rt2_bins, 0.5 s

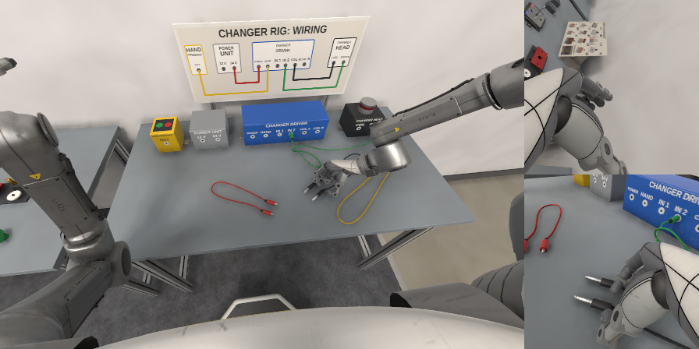R 492 -268 19, -29 37 -88, 83 56 -4, 13, tips 16 30 122, 18 72 123, 6 47 80, -11 43 71. L 557 450 441, 100 -6 5, -8 -95 31, 104, tips 9 10 133, 25 -112 135, 7 -113 135, -11 -113 131. Base. Head -7 53. Camera 129 -10 627, 60 -7 -80, -12 -99 0

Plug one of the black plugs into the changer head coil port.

0 125 132 117 128 129 126 231 128 131 128 128 126 128 128 128 128 128 128 128 128 128 128 128 128 128 0 128 128 128 128 128 128 128 128 128 128 128 128 128 128 128 128 128
